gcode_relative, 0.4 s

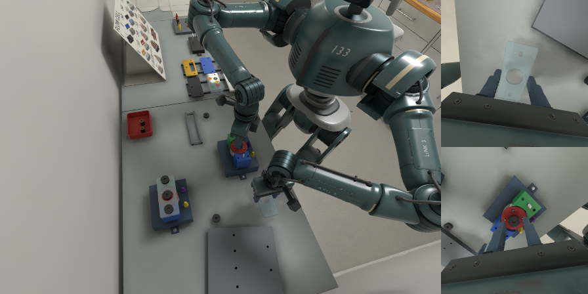R 395 17 120, 0 0 -100, -82 -57 0, 34. L 418 200 34, 0 0 -100, 94 -34 0, 52. Base. Camera 713 321 711, -35 -44 -83, -82 56 4

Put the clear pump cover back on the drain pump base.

T1 G91 G1 X-3.7 Y-52.6 Z14.6 A0.0 B-0.1 C26.1 S34.1
T2 G91 G1 X-4.1 Y-36.1 Z74.9 A0.0 B0.0 C0.0 S42.6
